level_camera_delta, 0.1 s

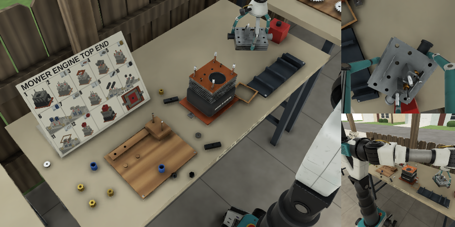R 357 936 1161, 0 100 0, 3 0 100, 138, tips 0 -57 198, 73 43 200, -73 43 200. Base. Camera 1024, 0 79 62, 100 0 0

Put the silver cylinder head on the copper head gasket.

R486479482500471500486t500546493i441461498m559460498 B500500500
